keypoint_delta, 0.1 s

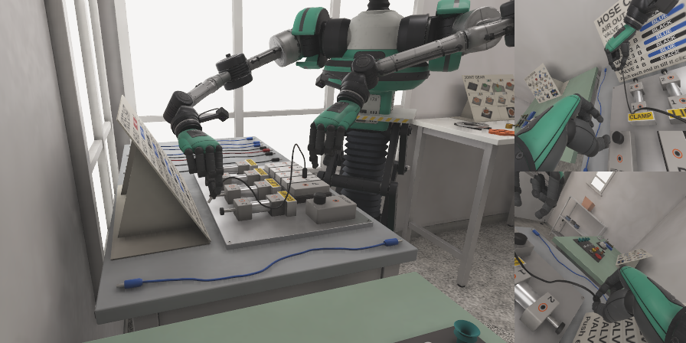R -87 259 677, 18 94 -31, 47 -35 -81, 1, tips 14 36 124, 16 59 126, 6 45 62, -10 42 56, -22 41 51. L 142 217 736, -8 100 -4, 70 9 71, 14, tips 15 -26 124, 15 -68 126, 7 -44 74, -10 -40 66, -21 -39 60. Base. Camera 365, 0 31 95, 100 0 0

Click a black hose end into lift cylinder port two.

R475490529548492523539496527t503518494i504481493m500500500r500501499l500501499 L500500500497500497503500504t500500500i500499500m500500500r500500499l500500500 B500500500
